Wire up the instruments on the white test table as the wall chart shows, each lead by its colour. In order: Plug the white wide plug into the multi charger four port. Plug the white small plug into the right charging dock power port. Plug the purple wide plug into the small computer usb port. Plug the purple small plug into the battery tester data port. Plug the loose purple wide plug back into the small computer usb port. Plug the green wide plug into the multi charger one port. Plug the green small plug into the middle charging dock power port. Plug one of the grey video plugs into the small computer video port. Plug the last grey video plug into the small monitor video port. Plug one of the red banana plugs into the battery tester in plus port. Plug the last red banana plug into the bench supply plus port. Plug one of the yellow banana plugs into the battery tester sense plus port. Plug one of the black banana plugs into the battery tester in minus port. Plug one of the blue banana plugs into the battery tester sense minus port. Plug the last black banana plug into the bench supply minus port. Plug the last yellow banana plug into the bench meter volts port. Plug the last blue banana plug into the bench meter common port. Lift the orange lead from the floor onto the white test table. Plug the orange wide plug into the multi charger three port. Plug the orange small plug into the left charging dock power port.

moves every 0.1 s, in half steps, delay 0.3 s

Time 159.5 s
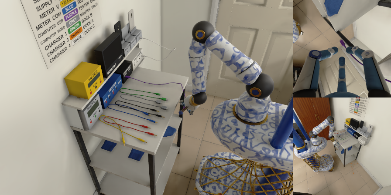C542 R548757506489581557484442580025t500479646i517510646m482510647e555626490

R491532521509532515500
R495528519509530515500
R498522519508524512500
R498516512505514507500
R499510507
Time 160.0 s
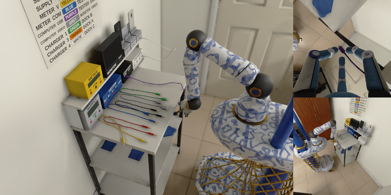C542 R545765512494577564506436577025t500479646i517510646m482510647e550638493

R499504504
hold
R500500500
hold
Rt500502500i498499500m503499500
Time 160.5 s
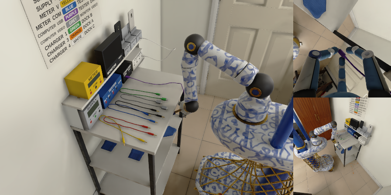C542 R545769514496575567516435574025t500479646i517510646m482510647e548643494

R502500501499502502500t500504500i496498500m504498500
R502502501500504503500t500504500m504498500
Rt500504500i496497500m505498500
R500500500t500504500i496497500m505498500
Rt500504500i496497500m505497500
Rt500504501i500501500m500500499
Rt500505500i500501499m500500499
